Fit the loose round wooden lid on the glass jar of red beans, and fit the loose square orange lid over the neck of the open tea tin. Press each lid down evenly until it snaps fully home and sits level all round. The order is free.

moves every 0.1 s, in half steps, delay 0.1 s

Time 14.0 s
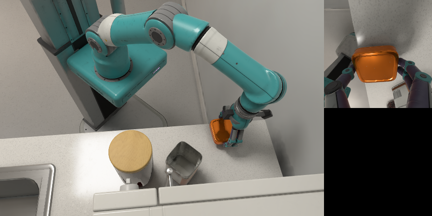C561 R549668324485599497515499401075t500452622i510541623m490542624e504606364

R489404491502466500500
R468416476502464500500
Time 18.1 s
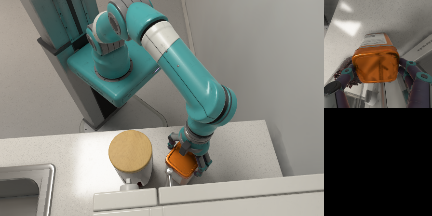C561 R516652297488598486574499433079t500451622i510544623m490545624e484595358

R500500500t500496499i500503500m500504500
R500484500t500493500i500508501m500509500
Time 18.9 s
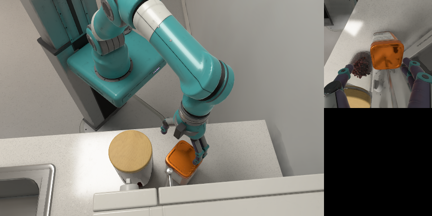C561 R512641304488598486574499433092t500446622i510553623m490552623e481590363

R478472535
R489484519
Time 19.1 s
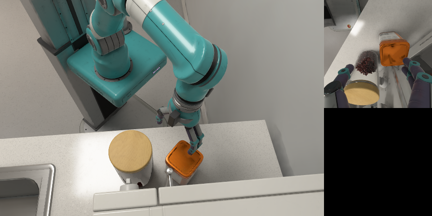C561 R509637308488598486574499433091t500447622i510553623m490552623e478586368

hold
R500500500
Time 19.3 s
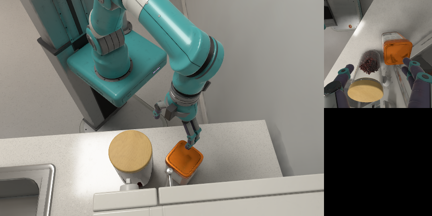C561 R508635310488598486574500433091t500447622i510553623m490552623e476585370

hold
hold
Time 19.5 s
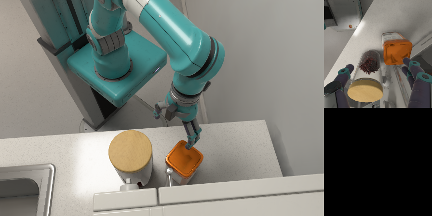C561 R508635310488598486574500433091t500447622i510553623m490552623e476585370

hold
hold
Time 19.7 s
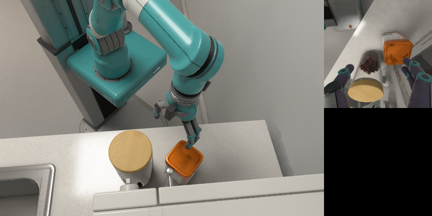C561 R508635310488598487574500433091t500447622i510553623m490552623e476585370

hold
hold
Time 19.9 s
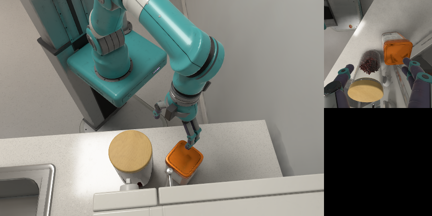C561 R508635310488598487574500433091t500447622i510553623m490552623e476585370

hold
hold
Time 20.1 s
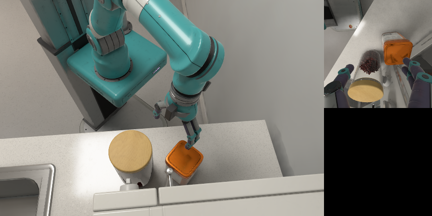C561 R508635310488598487574500433091t500447622i510553623m490552623e476585370

done
